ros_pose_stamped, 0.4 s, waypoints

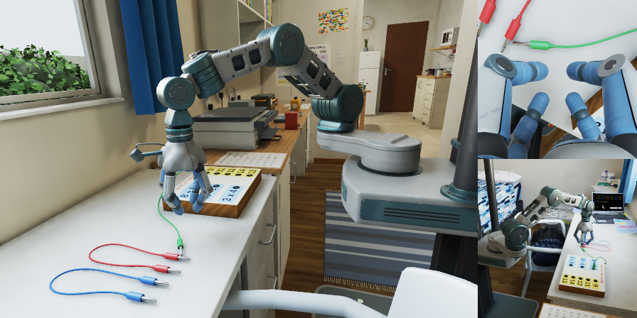R 534 276 846, 2 1 -100, -10 -100 -1, 38, tips 0 -28 157, 28 0 157, 0 29 157, -29 0 157. Base. Camera 199 800 1140, 33 -90 -30, -94 -33 -5
pose: {position: {x: 0.5337, y: 0.2764, z: 0.8460}, orientation: {x: -0.999, y: 0.049, z: -0.011, w: 0.003}}
gripper: {position: 0.0380}
thumb: {thumb_x: 0.0000, thumb_y: -0.0283, thumb_z: 0.1573}
index: {index_x: 0.0284, index_y: 0.0000, index_z: 0.1574}
middle: {middle_x: 0.0000, middle_y: 0.0286, middle_z: 0.1572}
ring: {ring_x: -0.0285, ring_y: 0.0000, ring_z: 0.1572}
base: {forward: 0.0000, left: 0.0000, turn_left: 0.000}

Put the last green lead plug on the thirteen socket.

pose: {position: {x: 0.5315, y: 0.2853, z: 0.8198}, orientation: {x: -0.996, y: 0.086, z: 0.000, w: -0.002}}
gripper: {position: 0.0372}
thumb: {thumb_x: 0.0000, thumb_y: -0.0292, thumb_z: 0.1567}
index: {index_x: 0.0285, index_y: 0.0000, index_z: 0.1574}
middle: {middle_x: 0.0000, middle_y: 0.0279, middle_z: 0.1566}
ring: {ring_x: -0.0286, ring_y: 0.0000, ring_z: 0.1571}
base: {forward: 0.0004, left: 0.0000, turn_left: 0.000}
